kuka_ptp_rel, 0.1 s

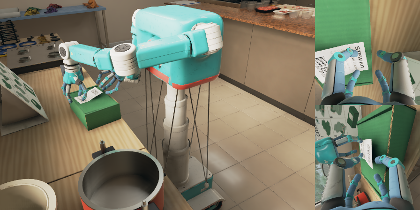R joints 18 2 -57 131 -36 -102 -91, 372 -47 120, 86 3 -51, -39 70 -60, 50, tips 0 -32 123, 32 0 123, 0 32 123, -32 0 123. L joints 86 5 -69 57 75 -87 -67, 499 -67 95, 10 -1 -99, 70 71 6, 60, tips 0 37 124, 37 0 123, 0 -36 123, -37 0 124. Torso joints 480. Base. Camera 650 982 607, -41 -76 -50, -87 50 -4

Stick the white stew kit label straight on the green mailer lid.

R: GRIP(50.4)
L: GRIP(60.5)
